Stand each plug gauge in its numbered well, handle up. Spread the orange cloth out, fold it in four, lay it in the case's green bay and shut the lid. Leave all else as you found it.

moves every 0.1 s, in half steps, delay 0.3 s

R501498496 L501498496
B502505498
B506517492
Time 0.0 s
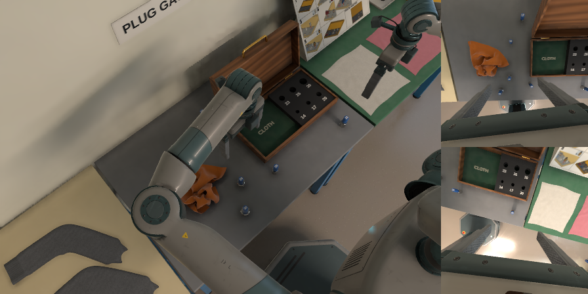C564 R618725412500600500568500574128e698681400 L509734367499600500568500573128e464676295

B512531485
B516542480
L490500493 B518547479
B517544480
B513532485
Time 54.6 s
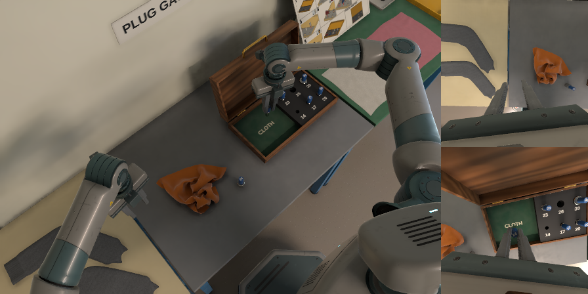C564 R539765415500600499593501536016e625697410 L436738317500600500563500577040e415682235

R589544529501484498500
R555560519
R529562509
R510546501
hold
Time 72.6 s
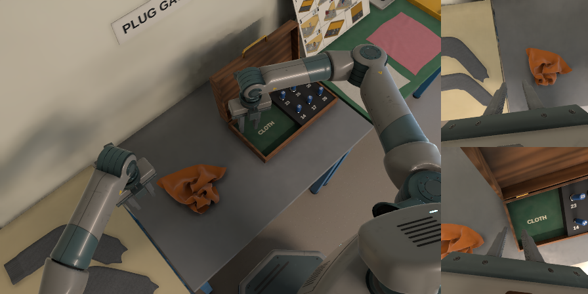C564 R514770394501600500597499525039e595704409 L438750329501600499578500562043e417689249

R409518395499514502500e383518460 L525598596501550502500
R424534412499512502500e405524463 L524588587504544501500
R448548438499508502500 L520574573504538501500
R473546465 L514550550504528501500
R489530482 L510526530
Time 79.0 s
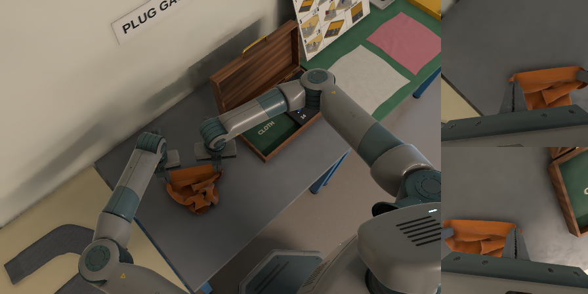C564 R490788367500600500600500510002e568716399 L445788357500600500598500520002e429708274

R522396475498482499500 L528398448500484500500
R523386472498480499500 L532386443498482499500
R524380470498478499500 L536380438498480499500
R526380470501476498500 L536380436498480499500e479436464
R526382468501476498500 L539382433498478499500e481434465
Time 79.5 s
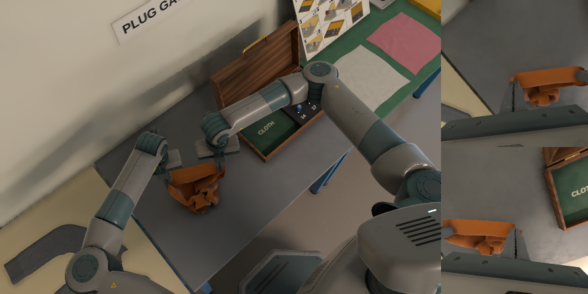C564 R492774364500600500598500518002e568710401 L449774351499600501596500527002e425703269

R527384466501476498500 L542382429498478499500
R528386463499474498500e493418502 L545386428498476499500e491458481
R528388463498474499500e496402501 L547386427499476498500e491438468
R526388462500472500500e495402496 L548388425499476498500
R527392460500472500500e495418494 L549390423499476498500
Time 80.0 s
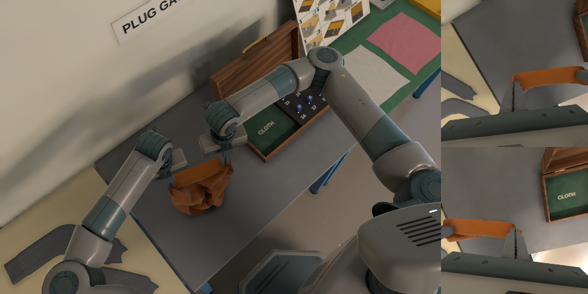C564 R497749357500600500594500535002e567693403 L457749337499600501591500542002e420688260

R527396460500472500500e500408492 L550396425496476499500
R526404462499474498500e501412490 L546404430496478499500
R520422468499478498500e501426490 L538420443498480499500
R516440476499484498500 L530438455498486499500
R509462484 L519462470498490499500
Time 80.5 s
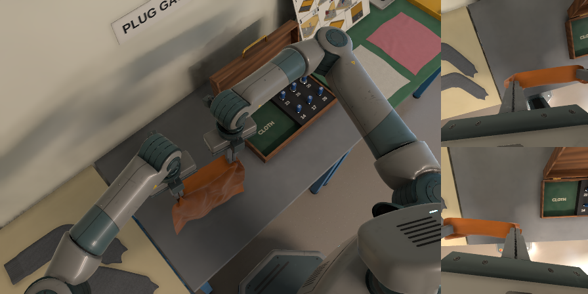C564 R502727350500600500585500552002e567673402 L466728322499600501583500556002e419674253

hold
R503492497500498500500 L506492495
hold
hold
hold
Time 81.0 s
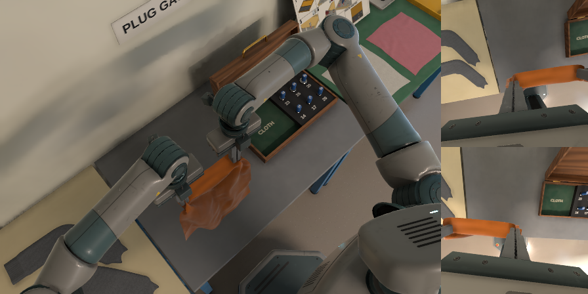C564 R504720346501600500581499558002e567667400 L470720317499600501579500562002e419669251

hold
hold
L502500499
hold
hold
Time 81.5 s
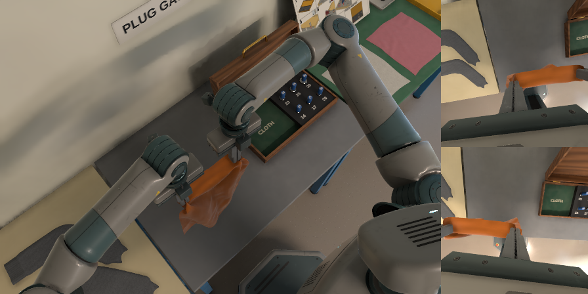C564 R504720346501600500581499558002e567667400 L470720317499600500579500562002e419669251

hold
hold
hold
hold
hold
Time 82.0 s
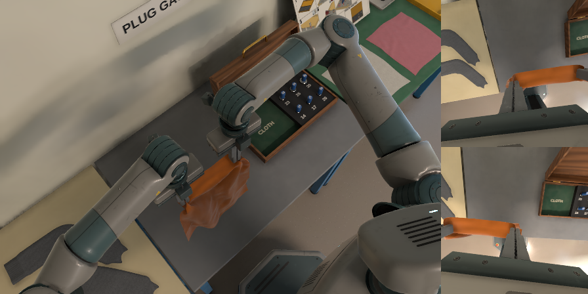C564 R504720346501600500581499558002e567667400 L470720317499600500579500562002e419669251

hold
hold
hold
hold
R504516501 L502514499501500498500
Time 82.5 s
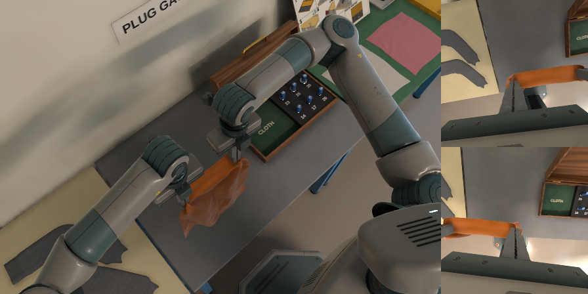C564 R504720346501600500581499558002e567667400 L470720317499600500579500562002e419669251

R503536505501500502500 L499534502
R498566512 L494564506
R491588522 L485586516
R478600537 L472600531498498499500
R465606552 L458604548
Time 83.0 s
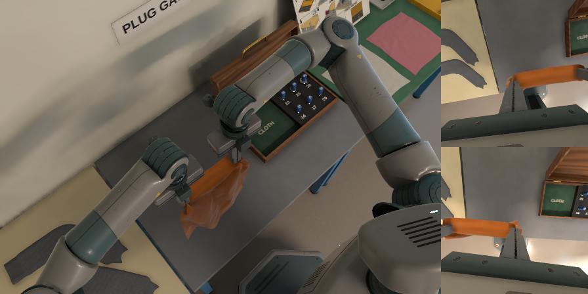C564 R504724347500600500581500558002e568670401 L469725317500600501579499562002e419672251

R453604565500500500500 L446604561
R444602573 L440602567e505558525
R441598576e490558499 L436600573
R439598577 L434596574
R438594579 L434596574
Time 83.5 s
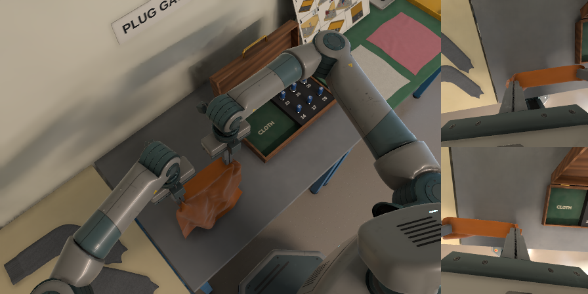C564 R496745357500600499581500558002e567684403 L461745327502600499578499562002e418686254

R438596579 L434596574
R436592581 L433596576
R435592583 L430590577
R433586584 L428586578
R432580586 L427582580
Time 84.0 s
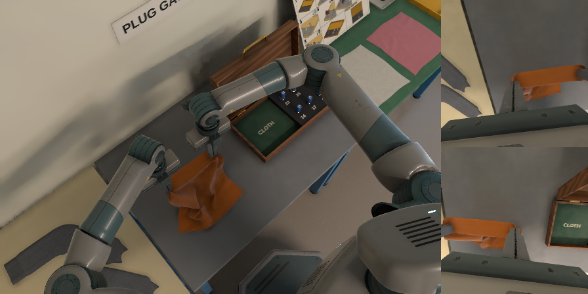C564 R485762370500600499581500558002e565693401 L450763340502600499578499562002e420694259

R431574588 L427574582
R431566588 L426568584
R432560586 L427558582
R433552582 L430554577
R445542569 L441542564
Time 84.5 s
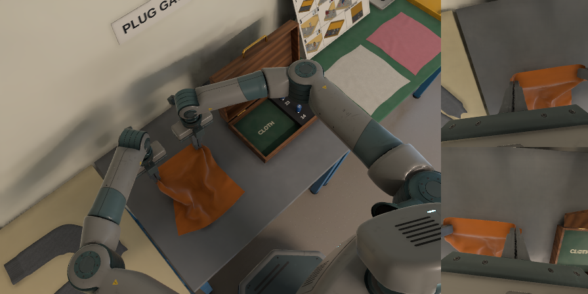C564 R470779387501600499581500559002e556702396 L436780356502600499579499562002e426703271

R458534554 L454534549
R475532534 L472534531
R488534517 L485536514
R498532508 L494532505
R503522503 L496522499501500502500
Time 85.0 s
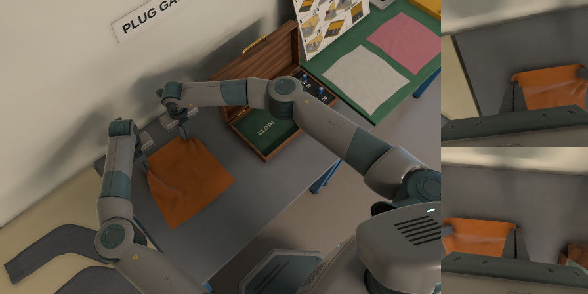C564 R458790401500600499581500558002e541708384 L424790371502600499579499562002e438709288

R507510504 L495510494
R511502505502500501514 L492504491501500502514
R516500509500500500511 L485504487499500502511
R521500513500500500519 L482504484500500500519
R523500515 L482504482
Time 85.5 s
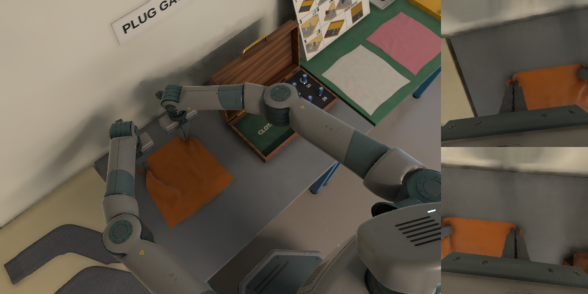C564 R458795402500600500581500559002e540711383 L423794372501600500579499562002e440711289

R524498516500500500531 L479502479500498500522
R518496510 L486500485
R511492505 L491496489
hold
hold
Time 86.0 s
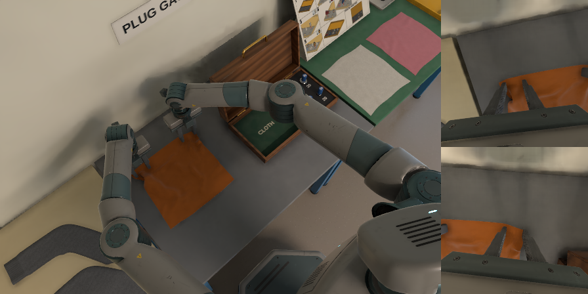C564 R461795405500600500581500559044e543711385 L419795369500600500579500562044e438711287

hold
hold
R502496499
R502496499
hold
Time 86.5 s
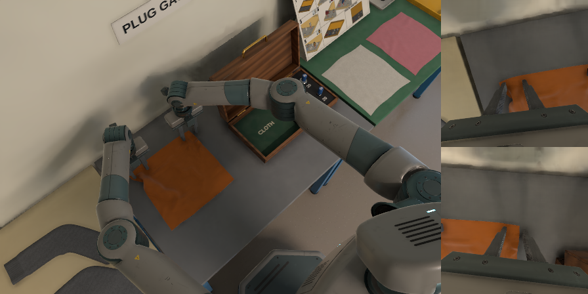C564 R462794406500600500581500559044e544710387 L418794368500600500578500562044e437711286

hold
R503496497
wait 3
R502472499
R506444495500506500500 L502494499
R514420488500530500500 L502474499
R528416475500556500504 L504450495500496500500
R537430467500578500500 L508426486500476500500
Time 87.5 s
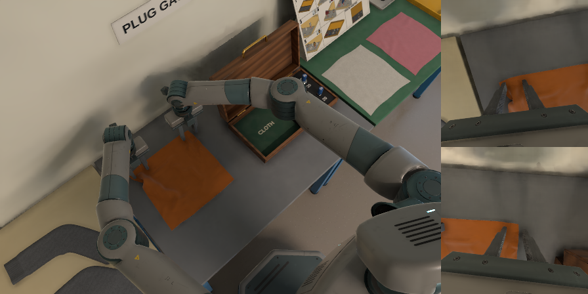C564 R462792406500600500581500559044e545710387 L418794368501600500578500562044e437711286

R541448460500590500500 L516416476500452500503
R542464458500596500500 L523428467500430500500
R543470457498598499504 L527446460500418500505
R544474457498600499500 L529462459498412499500
R544476457498600499500 L530470457498410499500
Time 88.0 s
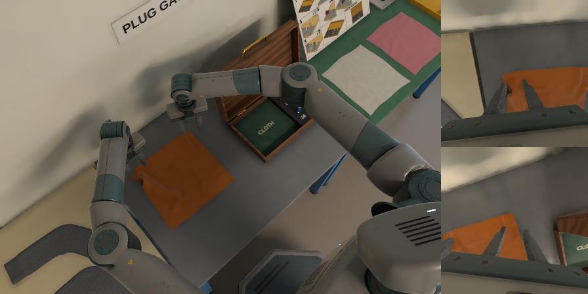C564 R467778401499600501598501519048e552702394 L420784366500600500568500573047e434706283

R544476459498600499500 L530474457498408499500
R541476460498596499504 L530476457500408500504
R536478465500584500500 L530476457501408498500
R530482471501566498500 L530476457501410498500
R520488481501542498500 L530476457499410498500
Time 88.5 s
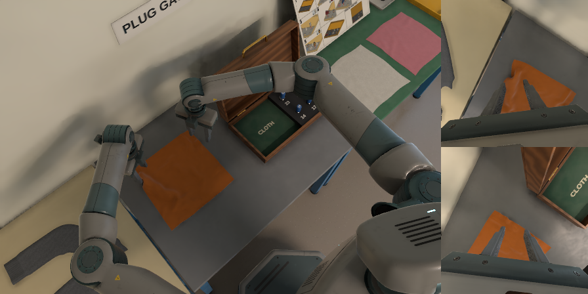C564 R476773392499600500585501447056e562701399 L425776358499600500508500600053e427702272

R512494489498522499500 L529478459498412499503
L526480464498424499500
R503498497 L519484470498438499500
L512488481500460500500
hold
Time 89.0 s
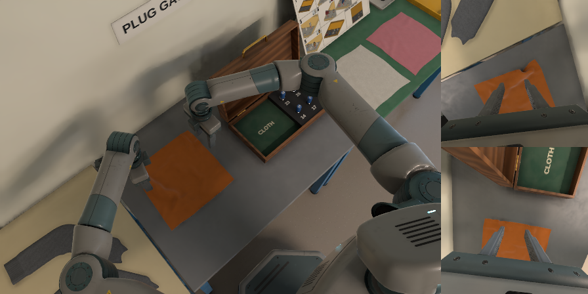C564 R480771388500600501565500424056e564700401 L431772350500600500454499589056e423701266

hold
L502498499
hold
hold
hold
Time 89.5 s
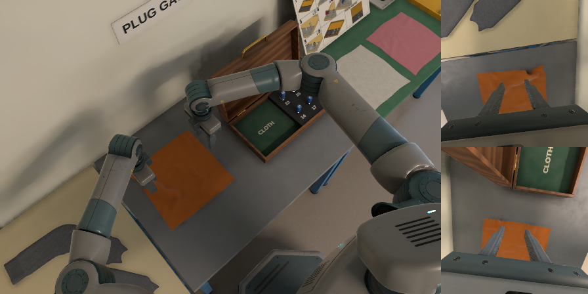C564 R480771388500600500565500424056e565700401 L432771347499600500435499576056e422701262

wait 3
R500520494500500500497 L502518494500502500497
R498542487500500500494 L500542492501506498495
R496574478500498500500 L500574487499508498500
R495590475 L500592485499510498500
R496594478 L500596487500508500500
R498586485502498501500 L503586490
R501570490 L502570494
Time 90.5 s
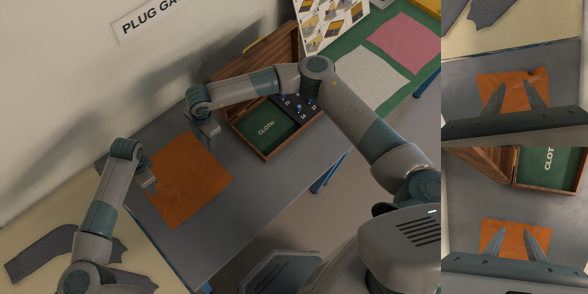C564 R479778386500600500565500424050e563706399 L432778346501600500437500578051e422706262

R502556494 L503556497
R503536497 L502536499
hold
R502506499
L501504498500502500497
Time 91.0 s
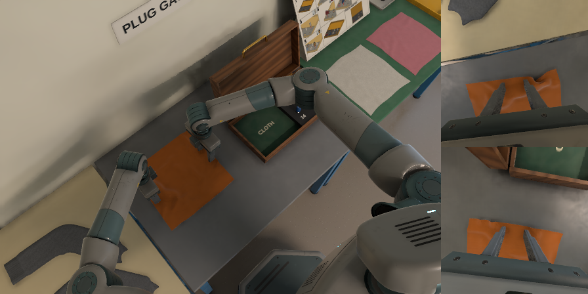C564 R479793384500600500566500425050e562713397 L432793345501600500439500580051e424713261

hold
L502504499498500499500
hold
hold
hold
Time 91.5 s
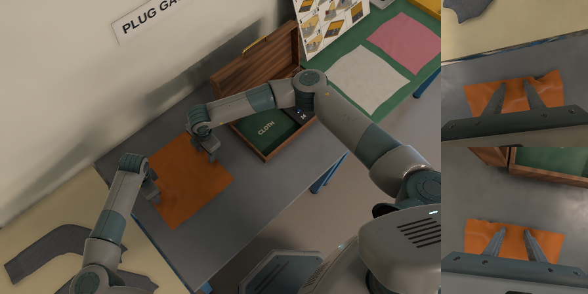C564 R479795384500600501566501425050e562714397 L432795345500600500440500580048e424714261

L502504499500500500503
R502506499500502500490 L502504499501500498490
R502506499500504500490 L501504498501498498490
R502504501500506500490 L501504498499494498490
R502504499500506500490 L502504499498494499490
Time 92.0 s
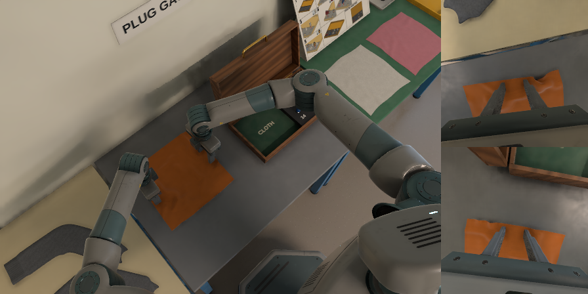C564 R479795384500600501566500425049e562714397 L432795345500600500440500580046e424714261

R502504499500506500490 L502504499498492499490
R502504499500506500490 L502504499500494500490
R502504499500508500490 L502504499500492500490
R502504499500508500490 L503504497500492500490
R502500499500506500492 L503500497498494499490
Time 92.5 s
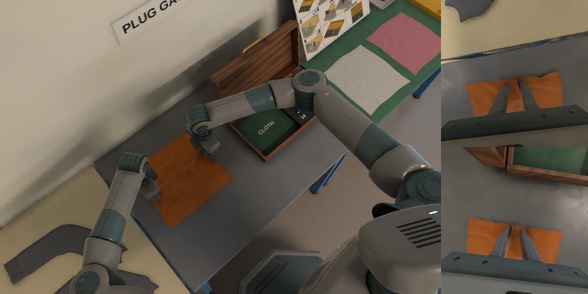C564 R479795384500600501564500423022e562714397 L432795345500600500438500578031e424714261

R502494499500504500495 L501492496498496499490
R502478499 L501478498500498500494
R502458499 L502456499500500500495
R502450499 L502450499
R502462499 L502462499
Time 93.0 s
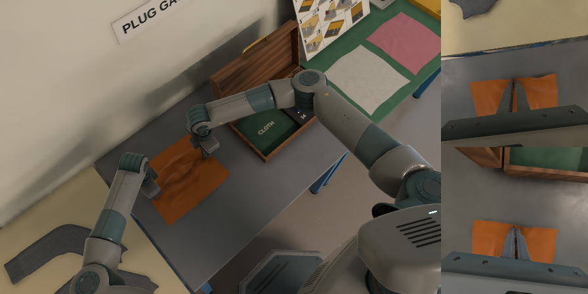C564 R479795384500600501560500420004e562714397 L432795345500600500434500575009e424714261

hold
hold
hold
L502496499
hold
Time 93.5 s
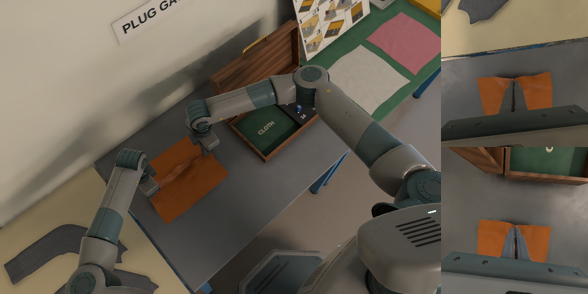C564 R479788384500600501560501420004e562710398 L432788345500600500434500575003e423710261

R502494499 L502494499
R500478500498498501500 L500480500
R498458501 L499458502
R496424505498496501500 L497424503
R493396508500494500500 L496396505
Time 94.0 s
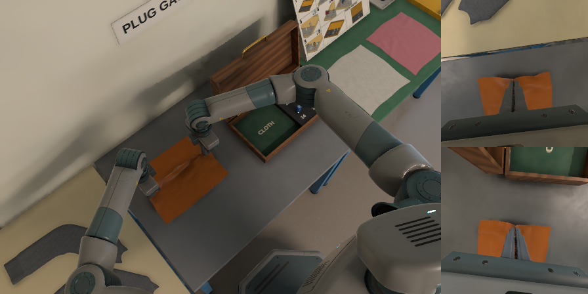C564 R479788384500600501560500420004e562710398 L432788345500600500434500575003e423710261

R493374510500494500500 L494372506
R496368507500492500500 L499366504
R515394486 L518392482500502500500
R538432459500494500500 L541432454
R557488436 L558488432
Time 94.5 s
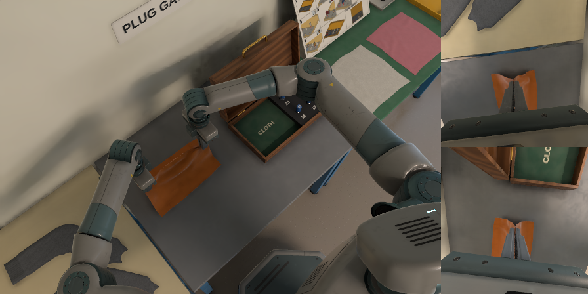C564 R477771385500600500563500422004e562699400 L431771346500600500434500575003e422700261

R567528424 L566528422e483514445
R571556419 L569558419e487532446
R568568420 L568568420
R568572420 L570574423
R567574424 L567572424
